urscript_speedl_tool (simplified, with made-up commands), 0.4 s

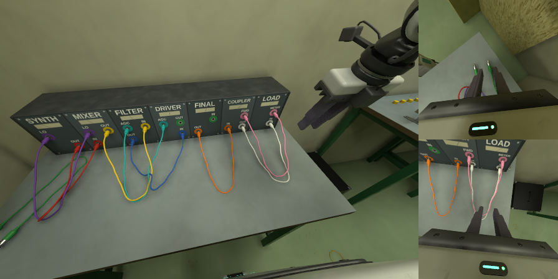R 293 257 320, -4 96 29, 99 0 14, 30. L -602 398 105, -9 96 -28, -95 0 31, 30. Base. Head -8 45. Camera 473, 0 71 71, 100 0 0

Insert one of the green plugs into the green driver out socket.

right: speedl(in_tool([0.000, 0.000, 0.000, 0.00, 0.00, 0.00]), a=5)
right: rq_move(195)
left: speedl(in_tool([-0.007, 0.009, 0.052, 0.08, 0.00, -0.23]), a=5)
left: rq_move(195)
set_base([0.000, 0.000, 0.000])
set_head([0.00, 0.00])
